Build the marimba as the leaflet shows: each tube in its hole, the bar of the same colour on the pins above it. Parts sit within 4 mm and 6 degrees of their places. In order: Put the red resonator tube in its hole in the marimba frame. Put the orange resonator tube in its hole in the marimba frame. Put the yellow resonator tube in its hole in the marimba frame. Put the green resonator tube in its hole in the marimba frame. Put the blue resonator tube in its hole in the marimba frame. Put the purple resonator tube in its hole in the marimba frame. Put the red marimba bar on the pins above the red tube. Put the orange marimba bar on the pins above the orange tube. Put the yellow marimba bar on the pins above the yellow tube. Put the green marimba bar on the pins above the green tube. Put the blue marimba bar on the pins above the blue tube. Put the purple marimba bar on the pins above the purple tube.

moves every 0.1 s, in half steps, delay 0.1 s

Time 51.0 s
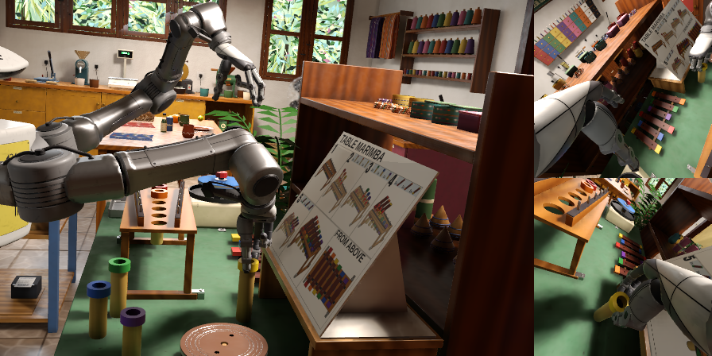C512 R501596509500600500514500599036t514524634i526576635m507576635r489543571e417553461 L482523618500600500405500532104t509510633i526388635m507387635r489457571e415529679

R496494498t501512498i499493499m500493498r500500497
R496486498t501511498r500500497
R496470500t501511498r500500497
R494454502t501512497r500501497
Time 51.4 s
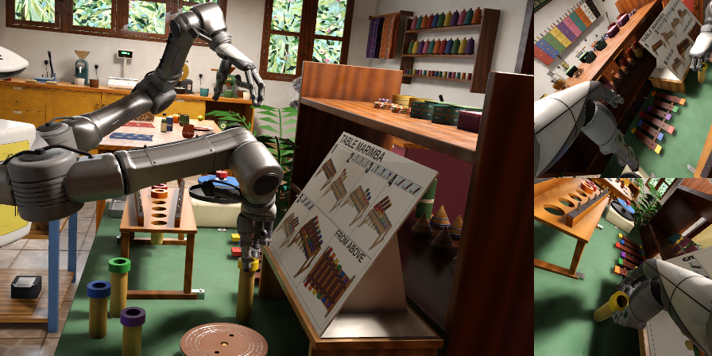C512 R501595508500600500514500599034t514525634i526575635m507576635r489544566e417552461 L482523618500600500405500532104t509510633i526388635m507387635r489457571e415529679

R483438515500504500500t501512497r500501497
R472426528500508500500t501512497r500501497
R459422541500510498500t501512498i499494499r500501497e483454481
R450424551500510500500t501514497e479452482
